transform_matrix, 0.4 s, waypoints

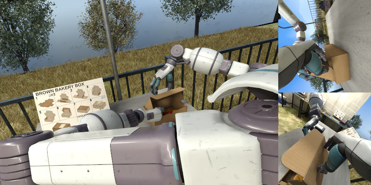R 780 -10 179, -7 12 -99, -6 99 13, 79, tips 22 8 154, 30 108 155, 6 108 154. L 696 103 116, 82 -40 -41, 42 91 -3, 21, tips 21 -37 153, 30 -78 154, 6 -78 154. Base. Camera -52 454 722, 82 -30 -49, -40 -91 -10
right matrix: -0.996 -0.057 -0.067 0.780 -0.065 0.990 0.124 -0.010 0.059 0.128 -0.990 0.179; gripper: 0.079; thumb: 0.022 0.008 0.154; index: 0.030 0.108 0.155; middle: 0.006 0.108 0.154
left matrix: -0.382 0.419 0.824 0.696 0.142 0.908 -0.395 0.103 -0.913 -0.034 -0.406 0.116; gripper: 0.021; thumb: 0.021 -0.037 0.153; index: 0.030 -0.078 0.154; middle: 0.006 -0.078 0.154
base: 0.000 0.000 0.000

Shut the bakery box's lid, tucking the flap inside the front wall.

right matrix: -0.996 -0.055 -0.066 0.779 -0.063 0.990 0.127 -0.010 0.059 0.130 -0.990 0.179; gripper: 0.080
left matrix: -0.425 0.340 0.839 0.635 0.034 0.932 -0.360 0.171 -0.905 -0.125 -0.408 0.146; gripper: 0.020; middle: 0.006 -0.079 0.154
